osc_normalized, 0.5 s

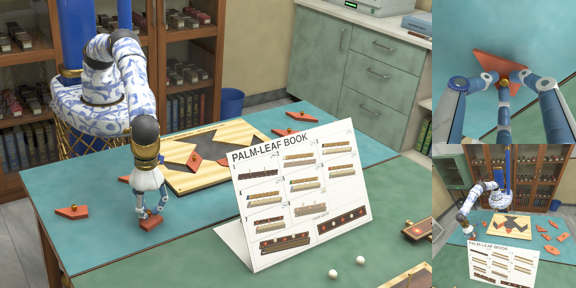R 667 -103 34, 0 0 -100, 98 19 0, 18, tips 0 -17 146, 15 9 147, -15 8 147. Base. Camera 1629 -526 849, -72 48 -50, 53 85 4

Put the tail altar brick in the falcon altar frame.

[-0.001, 0.002, -0.013, 0.000, 0.000, 0.000, 1.00, 0.000, 0.012, -0.004, -0.019, -0.013, -0.002, 0.021, -0.013, -0.002, 0.000, 0.000, 0.000]
